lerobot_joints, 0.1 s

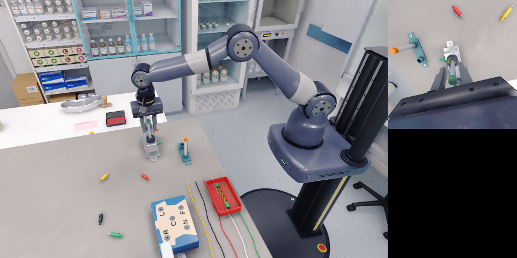R joints 10 60 45 0 75 -109, 671 -107 138, 0 0 -100, 99 16 0, 32. Torso joints 573. Base. Camera 648 677 730, -16 -77 -61, -98 19 1
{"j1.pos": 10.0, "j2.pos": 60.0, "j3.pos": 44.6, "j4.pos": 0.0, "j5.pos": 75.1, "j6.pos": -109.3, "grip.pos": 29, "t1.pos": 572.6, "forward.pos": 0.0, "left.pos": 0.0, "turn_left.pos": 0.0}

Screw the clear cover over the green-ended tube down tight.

{"j1.pos": 10.0, "j2.pos": 60.1, "j3.pos": 44.6, "j4.pos": -0.1, "j5.pos": 75.2, "j6.pos": -83.0, "grip.pos": 0, "t1.pos": 572.6, "forward.pos": 0.0, "left.pos": 0.0, "turn_left.pos": 0.0}
